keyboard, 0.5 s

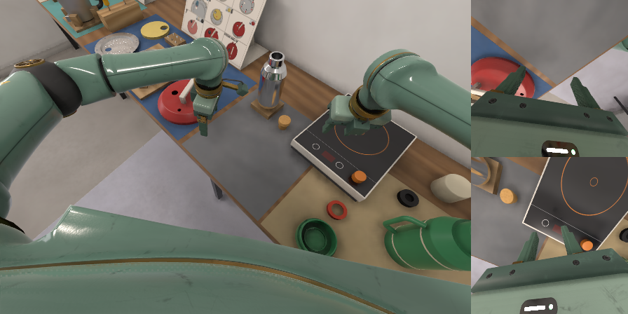R 266 427 310, 3 97 23, 99 0 -14, 46. L -80 480 388, -11 99 2, -24 0 -97, 90. Base. Camera 587, 0 88 47, 100 0 0

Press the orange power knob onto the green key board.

R> a30 r12 w36
